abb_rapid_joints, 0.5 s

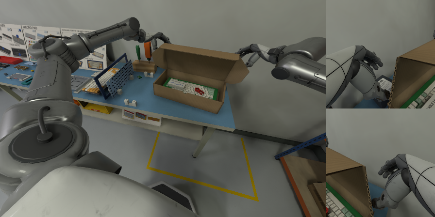R joints 79 53 -68 95 65 -29 56, 797 -57 216, 18 54 -82, 86 32 40, 66, tips 12 11 134, 25 94 135, 7 94 135, -11 95 131. L joints 69 76 -56 84 118 -35 0, 784 352 216, 23 -53 -82, -88 26 -41, 67, tips 12 -10 135, 25 -94 136, 6 -93 135, -12 -95 131. Torso joints 561. Base. Camera 128 36 479, 60 30 -74, 45 -89 0
T_ROB_R: MoveAbsJ [79.2,53.5,-68.3,94.6,64.8,-28.8,55.9], vmax, fine, tool0;
T_ROB_R: g_MoveTo 66.2;
T_ROB_R: Set_thumb [12.2,11.5,134.1];
T_ROB_R: Set_index [25.0,93.7,135.3];
T_ROB_R: Set_middle [6.6,94.0,135.5];
T_ROB_R: Set_ring [-11.3,94.6,131.2];
T_ROB_L: MoveAbsJ [69.2,75.6,-56.0,84.2,118.0,-34.9,-0.4], vmax, fine, tool0;
T_ROB_L: g_MoveTo 67.2;
T_ROB_L: Set_thumb [11.9,-10.1,134.6];
T_ROB_L: Set_index [25.0,-93.6,135.6];
T_ROB_L: Set_middle [6.3,-93.3,135.3];
T_ROB_L: Set_ring [-11.9,-94.7,131.4];
Set_torso [561.4];
Set_base [0.0,0.0,0.0];

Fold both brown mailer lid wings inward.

T_ROB_R: MoveAbsJ [81.1,51.1,-65.8,88.1,95.2,-28.1,37.2], vmax, fine, tool0;
T_ROB_R: g_MoveTo 70.0;
T_ROB_R: Set_thumb [12.1,8.0,133.1];
T_ROB_R: Set_index [25.1,94.1,135.3];
T_ROB_R: Set_ring [-11.3,94.0,131.3];
T_ROB_L: MoveAbsJ [68.7,69.4,-48.9,72.7,130.0,-49.3,-5.2], vmax, fine, tool0;
T_ROB_L: g_MoveTo 68.9;
T_ROB_L: Set_thumb [11.9,-8.0,133.7];
T_ROB_L: Set_index [25.0,-93.5,135.5];
T_ROB_L: Set_middle [6.7,-93.2,135.0];
T_ROB_L: Set_ring [-11.4,-94.4,131.7];
Set_base [-0.1,-0.1,0.0];
